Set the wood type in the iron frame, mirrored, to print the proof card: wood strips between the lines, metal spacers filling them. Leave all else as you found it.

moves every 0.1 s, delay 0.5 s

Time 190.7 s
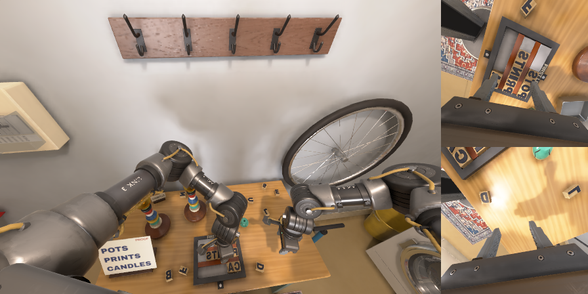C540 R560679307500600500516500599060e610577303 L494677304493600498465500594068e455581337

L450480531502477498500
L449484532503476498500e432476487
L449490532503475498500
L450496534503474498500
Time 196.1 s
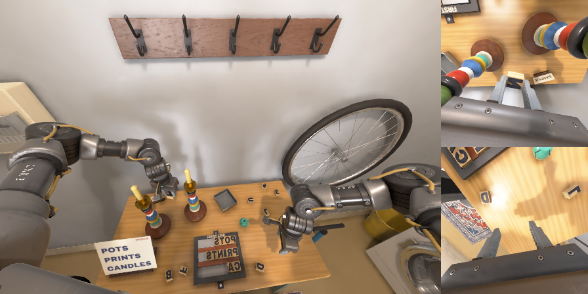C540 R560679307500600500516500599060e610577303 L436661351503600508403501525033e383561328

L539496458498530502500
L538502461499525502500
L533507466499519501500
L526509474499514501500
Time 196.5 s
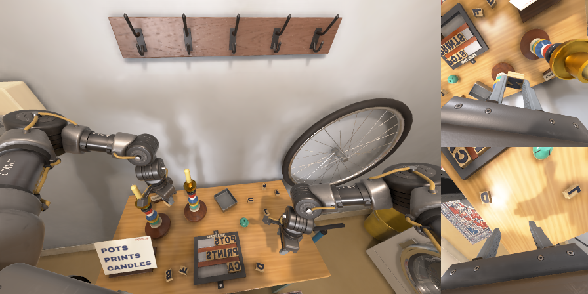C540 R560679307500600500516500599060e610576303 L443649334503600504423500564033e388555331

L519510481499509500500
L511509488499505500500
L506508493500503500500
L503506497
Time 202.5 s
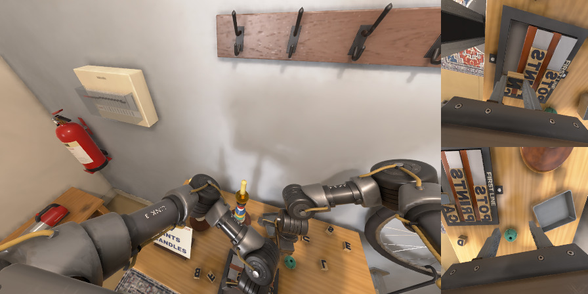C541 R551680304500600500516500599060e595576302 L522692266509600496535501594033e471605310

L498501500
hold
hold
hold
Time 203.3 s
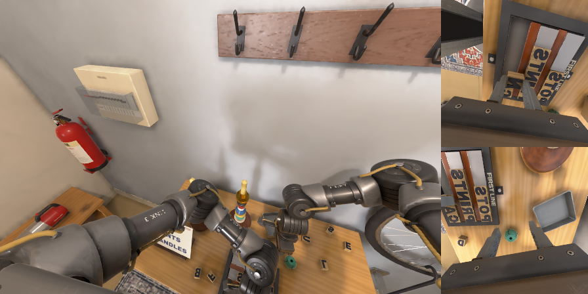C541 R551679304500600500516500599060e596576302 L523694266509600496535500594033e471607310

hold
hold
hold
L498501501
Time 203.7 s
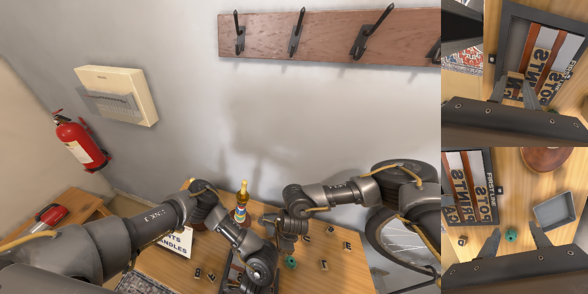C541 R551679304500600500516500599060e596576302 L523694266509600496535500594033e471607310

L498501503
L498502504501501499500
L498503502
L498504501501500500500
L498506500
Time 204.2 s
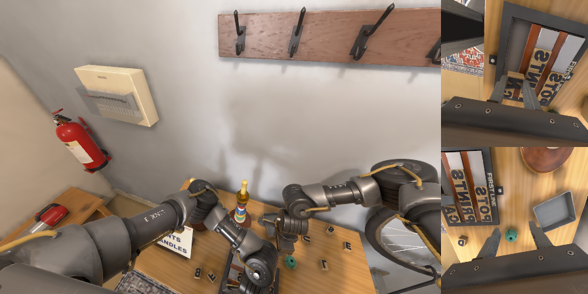C541 R551679304500600500516500599060e596576302 L522694266509600496535500594033e471608310

L498507499
L498507499
L498507499
L498507499
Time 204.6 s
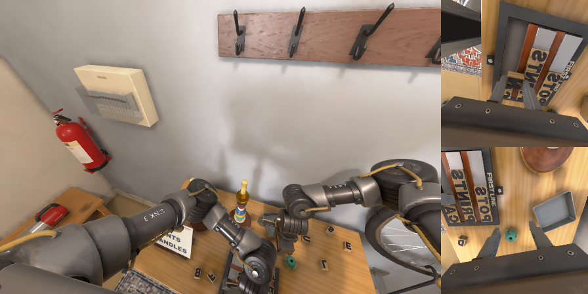C541 R551679304500600500516500599060e596576302 L523694267510599497536500593033e470608310

L497507499e509502491
L498508500e508503491
R498499498500500500500 L498499498500500500500e514494495
hold
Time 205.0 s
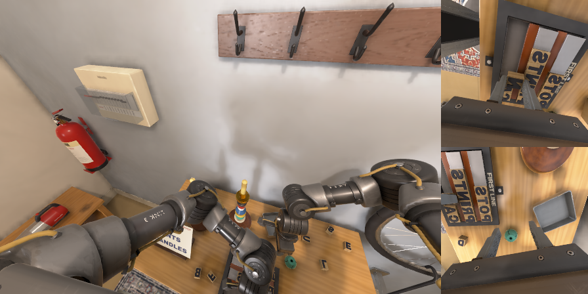C541 R551679304500600500516500599060e596576302 L522697267509600497535500594033e470609309

hold
hold
hold
hold
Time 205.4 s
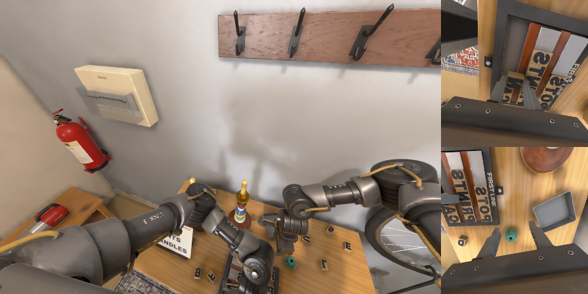C541 R551679304500600500516500599060e596576302 L523698267510599497535499594033e469611309

L498499500
L498497500
hold
hold
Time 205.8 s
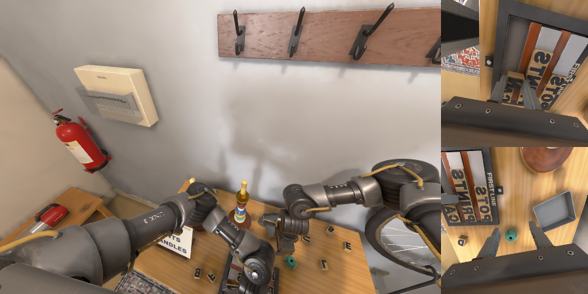C541 R551679304500600500515500599060e596576302 L522698266509599496535500594033e469610309

hold
hold
L496501500
L494501501
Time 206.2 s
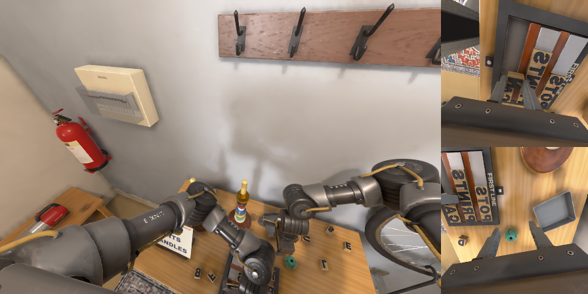C541 R551679304500600500515500599060e596576302 L523697267510599497535500594033e469609309

L493502502
L495504501
L497505500
L499506499
L499507499e510502492
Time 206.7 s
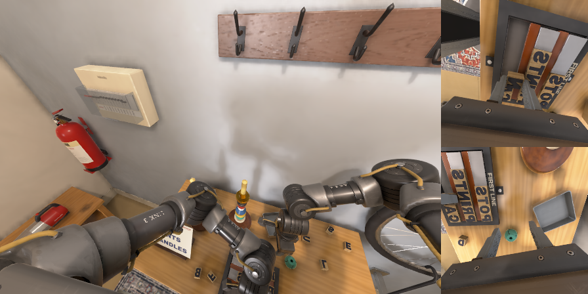C541 R551679304500600500515500599060e596576302 L522697267510599497535500594033e469609310

L499507499e509503491
R498499499500500500500 L497499499e514493496
Le516490497
R499500499
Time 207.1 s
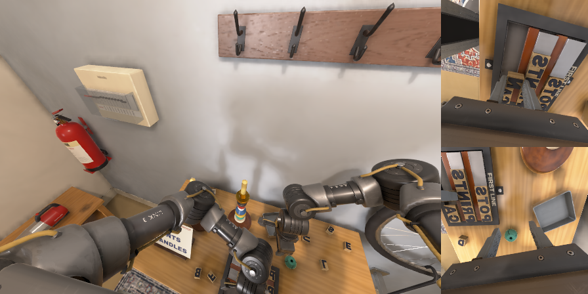C541 R551679304500600500515500599060e596576302 L521698267510599496535500594033e468610309

L499501499500500500500
hold
hold
L498499500
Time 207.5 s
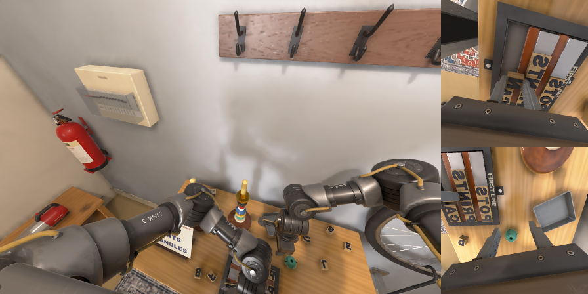C541 R551679304500600500515500599060e597575302 L521698267510599497535500594033e468610310

L498497500
hold
hold
hold
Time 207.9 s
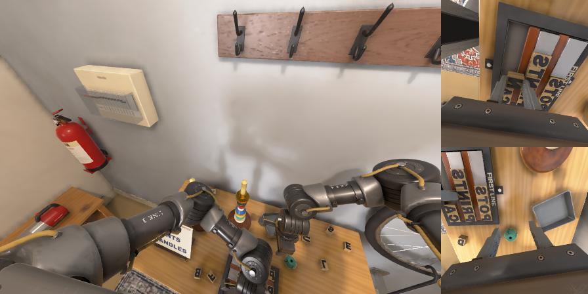C541 R551679304499600500515500599060e596575302 L521698267510599496535500594033e468610310

hold
L496501501
L495502503
L495503503
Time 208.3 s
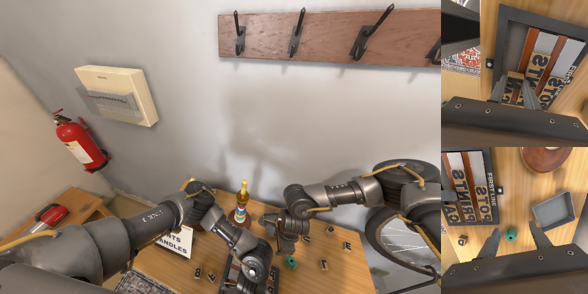C541 R551679304499600500515500599060e596575302 L521697267510599496535500594033e468610310

L496504501
L498505500
L498506499
L498507499
R498499498500500500500 L498499498500500500500
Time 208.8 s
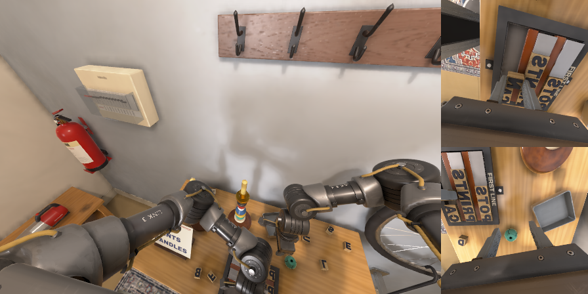C541 R551679304500600500515500599060e596575302 L520697268510599496535500594033e467610311

hold
hold
hold
L498501500
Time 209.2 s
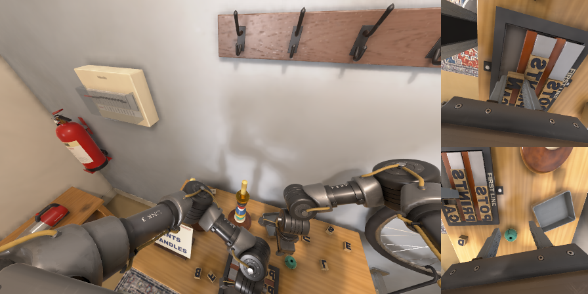C541 R551679304500600500515500599060e597575302 L520698268510599497535500594033e466610310

hold
hold
L498499500
R498501499 L498498500
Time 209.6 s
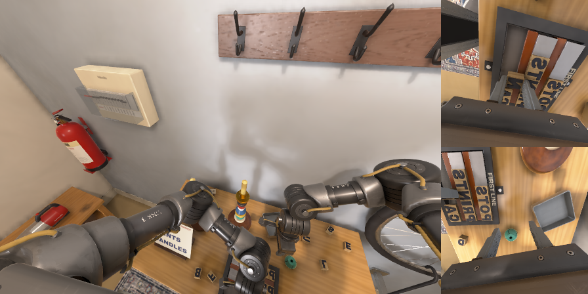C541 R551678303499600501515500599060e597575302 L520698268510599496535500594033e466610310

L498498499
hold
hold
hold
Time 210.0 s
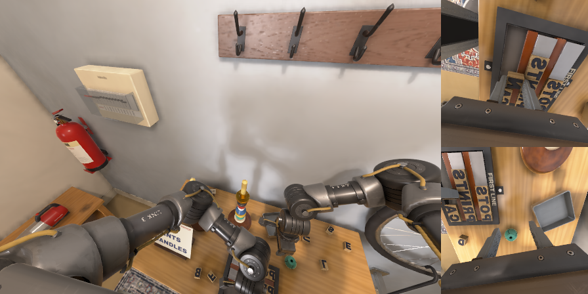C541 R551678304499600501515499599060e597575302 L520698268510599496535500594033e466610310

L500501493
L501500487501500499500
L501500486
L500501489501501500500
L499501494
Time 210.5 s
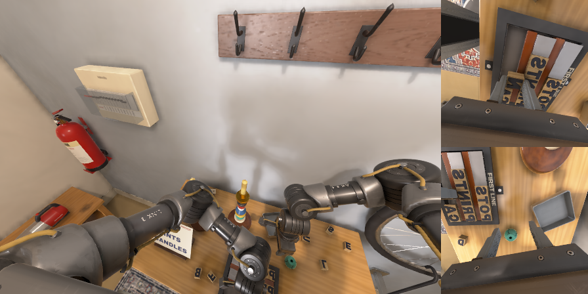C541 R551678304499600501515499599060e597575302 L520697268510599496535500594033e466610311

hold
L498501499
hold
hold
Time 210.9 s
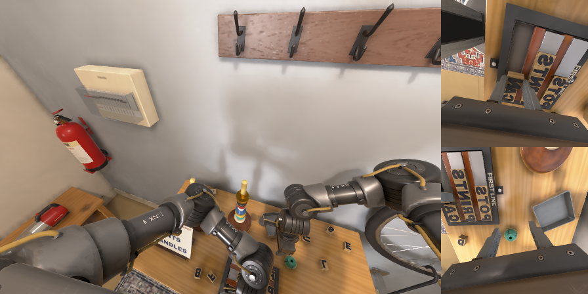C541 R551678304499600501515499599060e597575302 L521697264510599497535499594033e469611308

L498502499500499500500
L498503500
L498505500500499500500
L498507500
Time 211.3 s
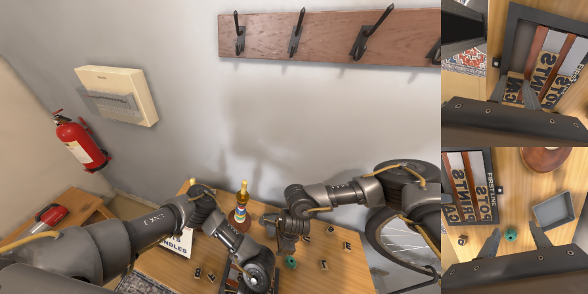C541 R551678304499600501515500599060e597575301 L521697263510599497536499593033e469611307

L498507500
L499507500e509502491
L501506499e509504490
L502506499e510504489
L501504500
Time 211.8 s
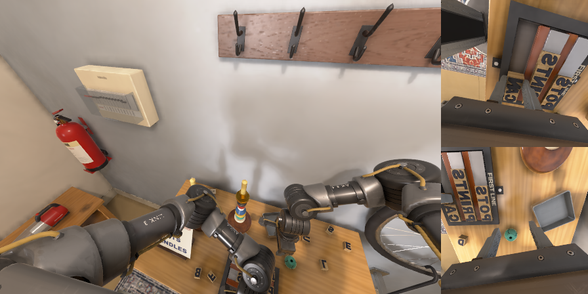C541 R551678304499600501515500599060e597575302 L521698263510599496534500594033e469612307

L500503500
L500503499
L499503499
hold
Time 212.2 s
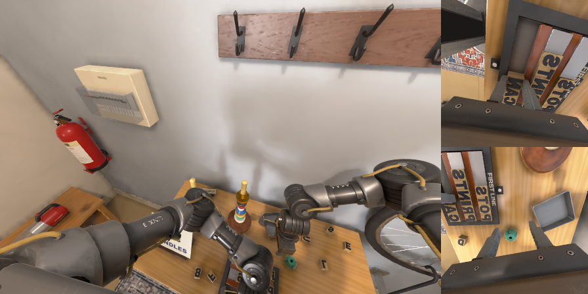C541 R551678304499600501515499599060e597575302 L522700263510599496534500594033e467615305

hold
L498501499500500500510
L498501500500500500508
hold
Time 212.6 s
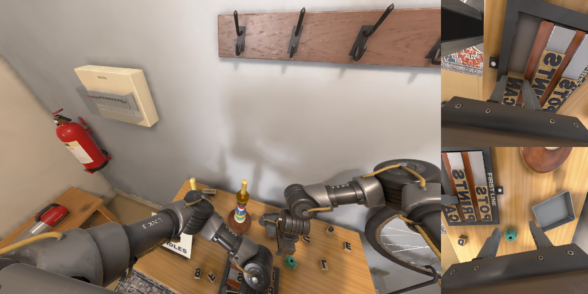C541 R551678304499600501515499599060e597575302 L523701263510599496534500594033e467616305

hold
hold
hold
L498501499
L498494499
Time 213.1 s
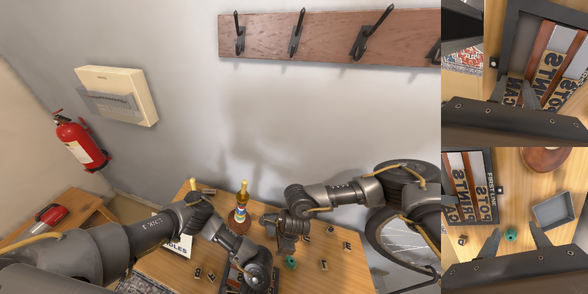C541 R551678304499600501515500599060e597575302 L523701263510599496534500594041e467616305

L499484500
L500467505501502502500
R497500498500500500492 L500450513502505504540e540448513
R498501494500498500500 L496441525503506506540e544422524
R499503486500495499500 L488443538504506507540e533410529
R501506473499488499500 L474455547503504505540e505428531
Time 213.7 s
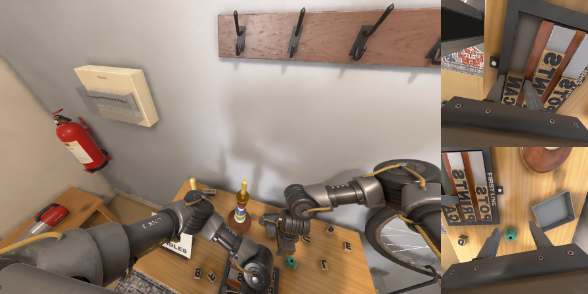C541 R551678304499600501515500599060e597575302 L523698263510599496534500594041e467615306

R500509459499481499500 L460470551501502503540e478448534
R500511448499476499500 L445487548500501502529e463463533
R499511443499473500500e534526469 L435497541e455474529
R500511441499472500500e536529466 L430507530e451489522
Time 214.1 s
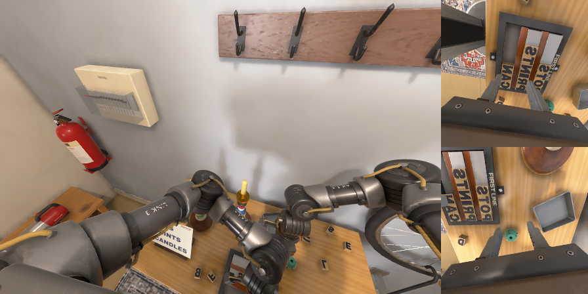C541 R552679302499600501512499599052e597576301 L521677273504600499540500591066e476591316

R503511440499473499500e536532461 L429514523e445505516
R502510441500474499500e535530460 L434512520501501501500e447506512
R500509443500476499500e535530457 L441504519
R499509447499480499500e538529452 L450485520
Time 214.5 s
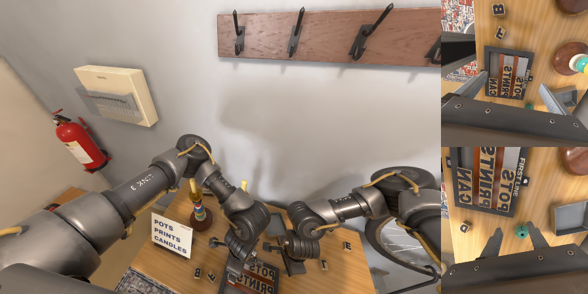C541 R553683284499600500482500598052e599583298 L503669291501600499542500591110e460575330

R498509453499485499500e540524452 L460462520
R499510463499490500500e542512452 L470450518
R498511473500495500500e544503456 L478453514e496442504
R497510483499499499500e544499459 L483465511
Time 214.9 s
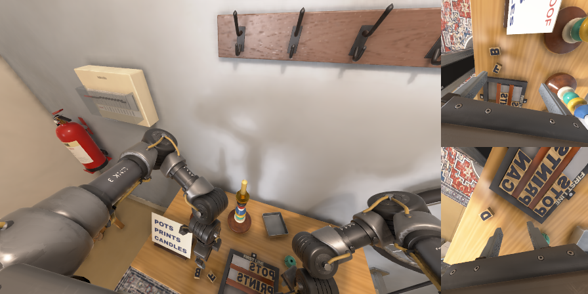C541 R555687262499600500446499584052e600599290 L478672300501600500543500590110e432578336

R495507491e540495464 L487480509
R493503495499504499500e537491470 L490494507
L493504504
R493498497 L496508501
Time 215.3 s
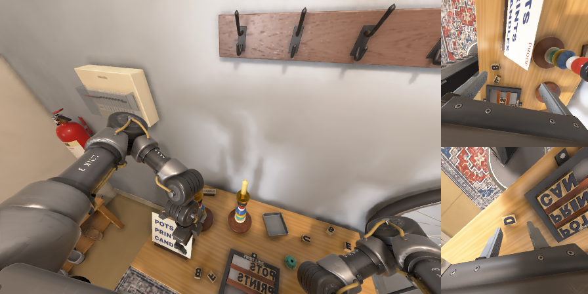C541 R557692248499600500428499569052e604609280 L465655307501600500543499590110e416560339

L498508500
L499505500
hold
hold
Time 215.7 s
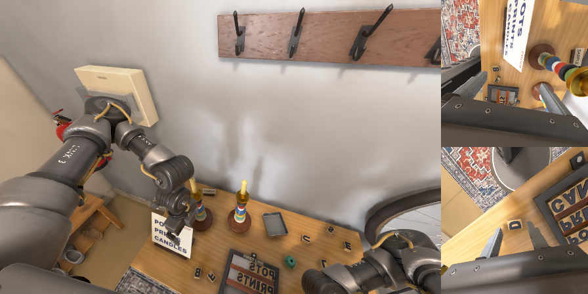C541 R557696246499600500426499567052e606612275 L462650309500600500543500590110e410554338

hold
hold
hold
R493495496499505499500 L498502500
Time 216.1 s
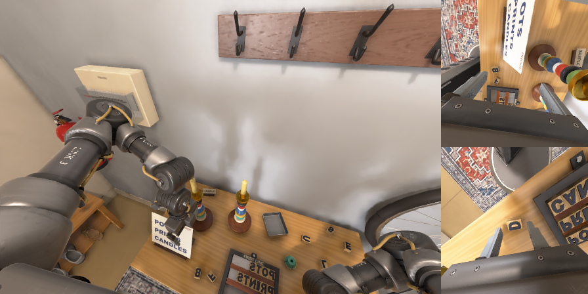C541 R557696246499600500426499567052e606612275 L462652310500600500543500590110e410556338

L498503500
R493495496
R493496496
hold
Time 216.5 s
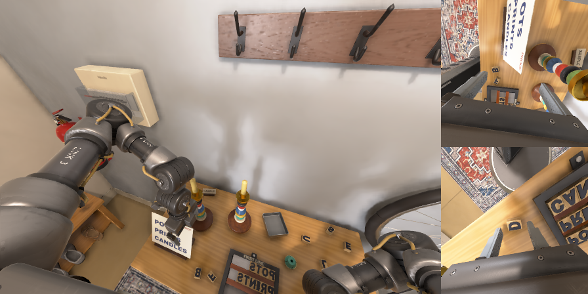C541 R557696246499600500426499567052e606612275 L462652310500600500543500590110e411556338

hold
R496502498499506498500
R498509499499506497500
R498513499
